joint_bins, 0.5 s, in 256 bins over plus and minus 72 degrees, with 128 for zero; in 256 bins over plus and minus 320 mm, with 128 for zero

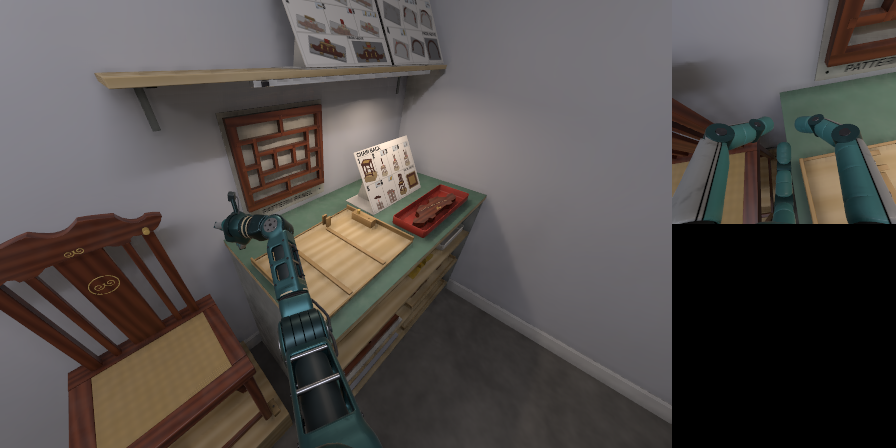R joints -87 58 56 64 -59 84, -8 747 153, -24 77 -59, 86 -11 -49, 30, tips 0 -23 152, 20 12 152, -20 12 153. Torso joints 497. Base. Head 67 36. Camera 65 81 607, 32 74 -59, 92 -39 0

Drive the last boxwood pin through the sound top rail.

130 131 122 127 126 128 51 128 128 128 128 128 128 128 128 128 128 128 128 128 128 128
